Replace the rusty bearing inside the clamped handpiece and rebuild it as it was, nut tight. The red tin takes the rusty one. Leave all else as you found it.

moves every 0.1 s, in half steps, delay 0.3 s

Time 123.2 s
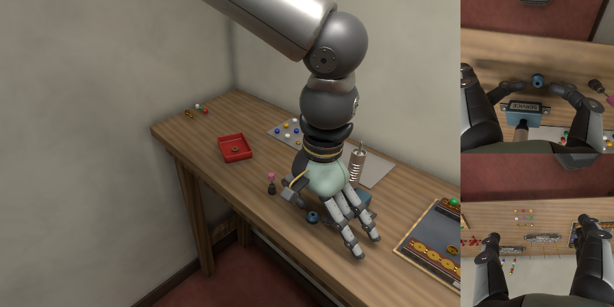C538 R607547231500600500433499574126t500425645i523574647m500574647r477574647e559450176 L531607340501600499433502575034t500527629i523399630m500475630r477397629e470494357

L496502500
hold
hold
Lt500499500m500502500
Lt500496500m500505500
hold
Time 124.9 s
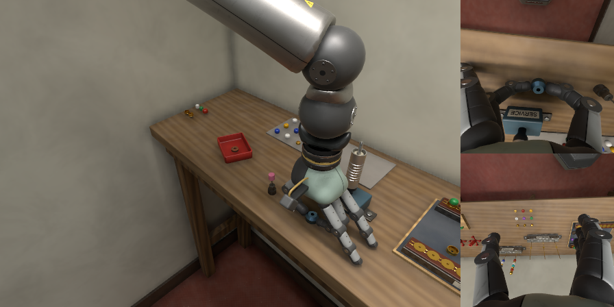C538 R607547231500600500433499574126t500425645i523574647m500574647r477574647e559450176 L531610340501600499434502575020t500522628i523400632m500484630r477399631e470496357

Li500507505r500507505
hold
Lr500507505
L496498500500500500500t500495498i500507505m500508497
L496496500t500493497m500511495r500507504
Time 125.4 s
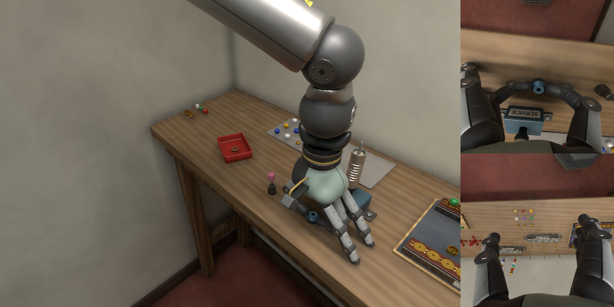C538 R607547231500600501433499574126t500425645i523574647m500574647r477574647e559450176 L531610339502600498434503575019t500521629i523405635m500484630r477405635e470496357

L496494502502500502500i500507504r500507504
L496492502t500492497i500506504m500511495r500507504
L496490500i500505503r500507504
L496488498i500506503r500507504
L496488498i500504502m500512494r500507504
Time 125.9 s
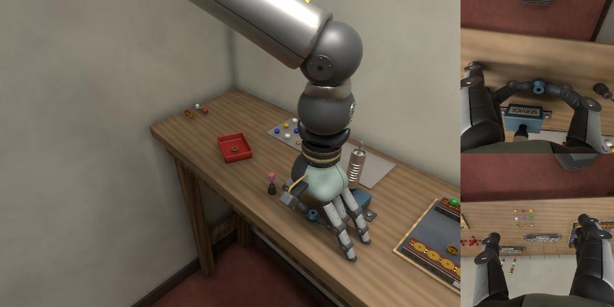C538 R607547231500600500433499574126t500425645i523574647m500574647r477574647e559450176 L531609340502600498434503575018t500521628i523411639m500485630r477411639e469496358

Li500503502r500506503
Li500504502
hold
Li500501500
Li500501500
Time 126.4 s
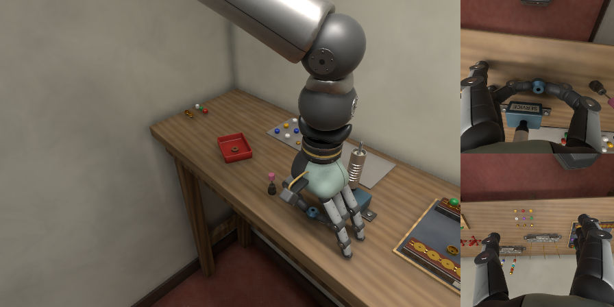C538 R607547231500600500433499574126t500425645i523574647m500574647r477574647e559450176 L531607339502600498434502575018t500520629i523416643m500485631r477420644e469494358

L498498500i500502500
L498492500
L498482500
L496464500
L496446500
L498428500
L500412502e494446497
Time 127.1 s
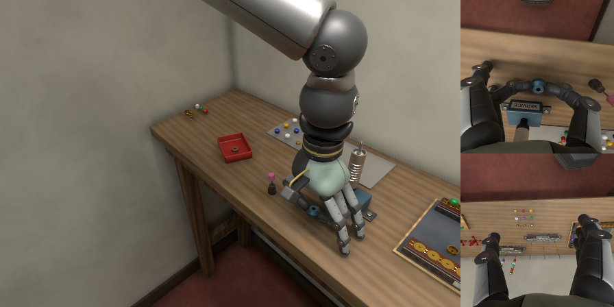C538 R607547231500600500433499574126t500425645i523574647m500574647r477574647e559450176 L531605339502600498434502575018t500520629i523422645m500485631r477422645e469493358

L515408508500496502500
L536414518500494502500
L551422522500492502500
L556422528500492500500
L554426528502492500500
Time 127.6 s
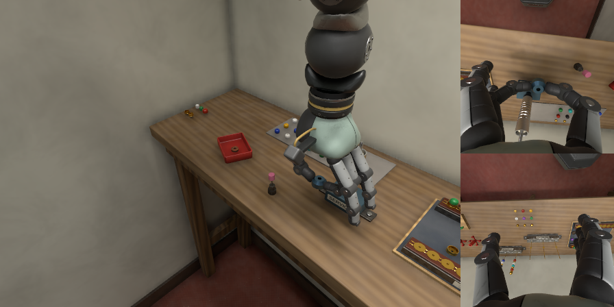C538 R606547231500600500433499574126t500425645i523574647m500574647r477574647e559450176 L532585340502600499433502574018t500520629i523422645m500485631r477422645e466481358

L554430528502492500500
L536470518502494500500
L515524506
L500546504500500500500
L496534502
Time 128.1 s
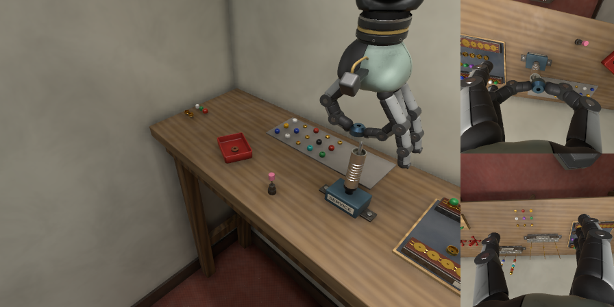C538 R607547231500600500433499574126t500425645i523574647m500574647r477574647e559450176 L547565348501600499427501569018t500520629i523422645m500485631r477422645e474473348

L496516500
L496504498
hold
hold
hold
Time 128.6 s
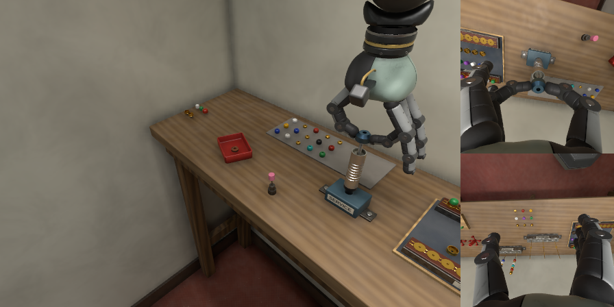C538 R607547231500600500433500574126t500425645i523574647m500574647r477574647e559450176 L550572349501600499427501568018t500520629i523422645m500485631r477422645e477478346

L496500500
L494502501
L494502499e505498493
L496504498
L496504498
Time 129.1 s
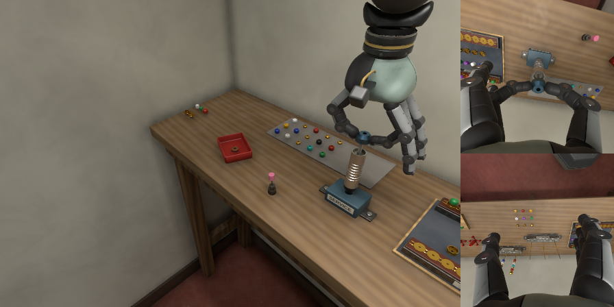C538 R607547231500600500433499574126t500425645i523574647m500574647r477574647e559450176 L550572349501600499427501568018t500520629i523422645m500485631r477422645e477478346

L496506498
L496508500
L496508500
L496508500
L496508498
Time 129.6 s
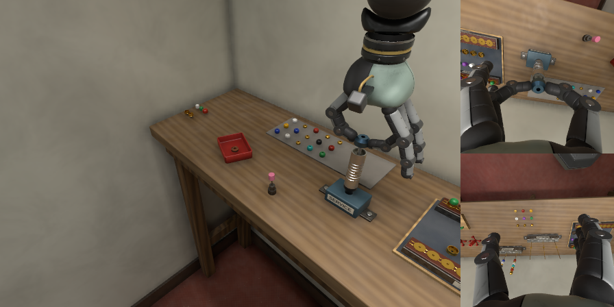C538 R607547231500600501433499574126t500425645i523574647m500574647r477574647e559450176 L550574349501600499427501568018t500520629i523422645m500485631r477422645e477478346

L496510498
L498508500
L498508500
L496508500
hold
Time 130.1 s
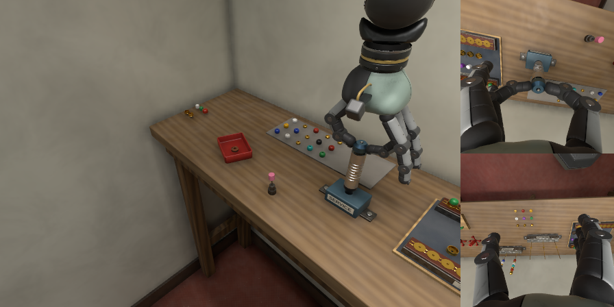C538 R607547231500600500433499574126t500425645i523574647m500574647r477574647e559450176 L549577349501600499427501568018t500520629i523422645m500485631r477422645e478480347

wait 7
Lt500494499i500499500m500510497
Lt500504509i500493497m500498508r500494497
Lt500526518i500485492m500473518r500486492
Lt500543517i500484490m500450516r500480488
L498498500t500549508i500484489m500448507r500481487
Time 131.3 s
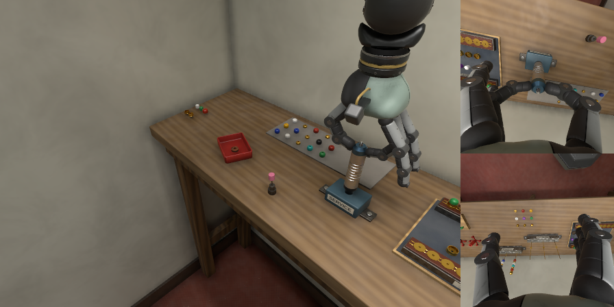C538 R607547231500600500433499574126t500425645i523574647m500574647r477574647e559450176 L549578349501600499427501568018t500521629i523421644m500484631r477422645e478481347

Li500487491
Lm500484497r500494495
L496498498t500508498
Lt500503499
L496494500t500498500m500503500
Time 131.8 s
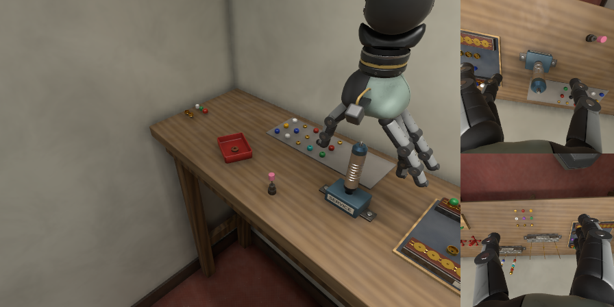C538 R607547231500600500433499574126t500425645i523574647m500574647r477574647e559450176 L550578349501600499427501568123t500571646i523400631m500430648r477399631e478481347

L496484500t500494500m500507500
L496464498t500491500m500510500
L496440498t500490499m500510499
L494420501t500491499m500511499
L490406501t500492499m500511499
